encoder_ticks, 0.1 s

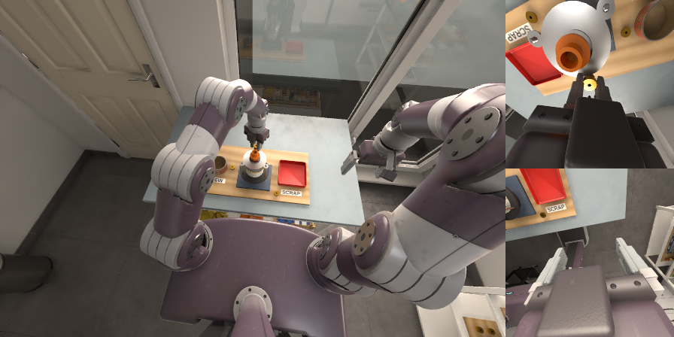R joints 21 -2 18 118 0 47 -21, 332 -295 363, 0 0 -100, 0 -100 0, 94. L joints -17 43 21 75 0 40 167, 513 53 195, 1 0 -100, 49 87 0, 24. Torso joints 841. Base. Head 7 60. Camera 9 7 880, 49 6 -87, 12 -99 0
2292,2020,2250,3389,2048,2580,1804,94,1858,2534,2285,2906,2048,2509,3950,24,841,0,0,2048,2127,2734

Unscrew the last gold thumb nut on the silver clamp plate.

2292,2020,2250,3389,2048,2580,1804,94,1858,2535,2285,2905,2048,2510,3951,34,841,0,0,2048,2127,2734
